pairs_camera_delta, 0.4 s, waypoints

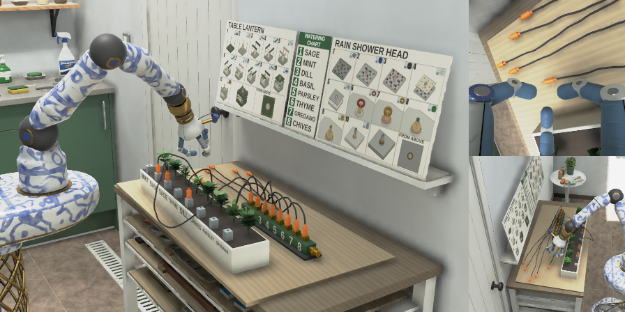R -110 -11 2072, 31 73 60, -38 68 -63, 30, tips 0 -23 133, 20 12 133, -20 12 132. Base. Camera 1623, 0 -95 -31

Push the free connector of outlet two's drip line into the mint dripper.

position x=+6 y=+49 z=+29 rotation rx=-5.5 ry=+12.2 rz=+22.5 grip=+1 thumb thumb_x=+0 thumb_y=-1 thumb_z=+0 index index_x=+0 index_y=+0 index_z=+0 middle middle_x=+0 middle_y=+0 middle_z=+0 | base forward=+0 left=+0 turn_left=+0.0
